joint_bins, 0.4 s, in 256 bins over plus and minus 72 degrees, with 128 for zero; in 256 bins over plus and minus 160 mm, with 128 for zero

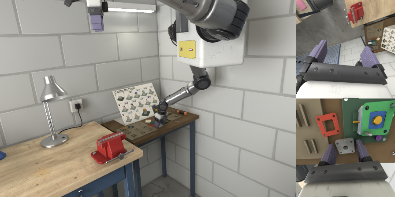R joints -35 18 24 84 19 -45 31, 116 -549 15, 16 -27 -95, -79 -61 4, 55. L joints 112 13 -86 94 113 -97 84, 448 -30 691, 0 0 -100, 0 -100 0, 94. Torso joints 674. Base. Camera 385 841 618, -13 -95 -27, -99 16 -6

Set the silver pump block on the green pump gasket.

129 128 128 126 128 129 128 151 128 128 128 128 128 128 128 255 128 128 128 128
